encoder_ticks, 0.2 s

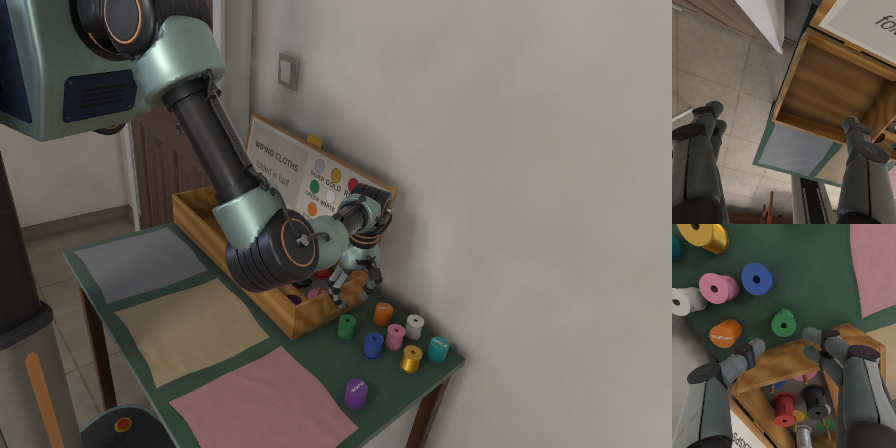R joints -9 39 95 39 -85 -141, 376 -441 113, 0 0 -100, -81 59 0, 42, tips 0 -30 145, 12 29 146, -12 29 147. L joints 30 -7 84 -7 -114 91, 558 187 258, 0 0 -100, 0 -100 0, 126, tips 0 75 145, 12 -74 147, -12 -74 147. Torso joints 880. Base. Camera -342 -724 736, 78 38 -50, 50 -86 13
1946,2492,3133,2488,1080,449,42,0,-30,145,12,29,146,-12,29,147,2395,1965,3002,1970,747,3082,126,0,75,145,12,-74,147,-12,-74,147,880,0,0,2048

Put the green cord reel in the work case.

1950,2474,3108,2472,1096,433,42,0,-31,145,12,29,146,-12,30,147,2394,1965,3002,1969,747,3082,126,0,75,145,12,-74,147,-12,-74,147,880,0,0,2048
